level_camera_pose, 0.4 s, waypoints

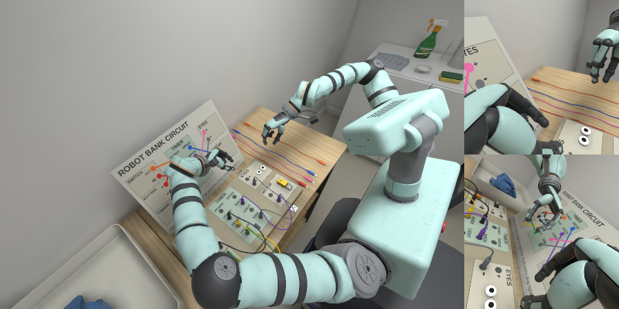R 89 567 521, -18 96 -21, -95 -23 -21, 12, tips 13 22 105, 12 56 105, 5 37 62. L -53 567 430, 70 72 4, 9 -3 -100, 12, tips 13 -22 104, 13 -56 106, 5 -36 62. Base. Camera 1568, -7 77 64, 100 9 0
R522642380482596479405477479012t500500500i500500500m500500500 L487642357570572504509497400012t500500500i500500500m500500500 B500500500

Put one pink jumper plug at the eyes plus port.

R513643399470595506418477448012t501500500 L496643369571570499504495400013i500500499
